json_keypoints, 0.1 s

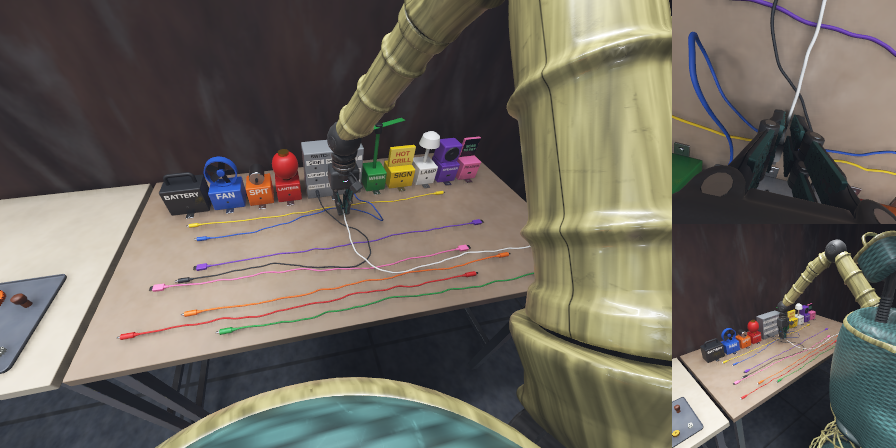R 752 -178 42, 4 -1 -100, 2 100 0, 11. Base. Head -13 44. Camera 130 -18 590, 70 -16 -70, -22 -98 0
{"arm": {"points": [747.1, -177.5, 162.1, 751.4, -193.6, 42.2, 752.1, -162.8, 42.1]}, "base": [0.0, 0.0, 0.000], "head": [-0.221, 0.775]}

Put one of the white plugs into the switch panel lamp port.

{"arm": {"points": [755.1, -176.9, 161.8, 759.6, -187.6, 42.0, 760.0, -167.6, 41.9]}, "base": [0.2, 0.0, 0.000]}
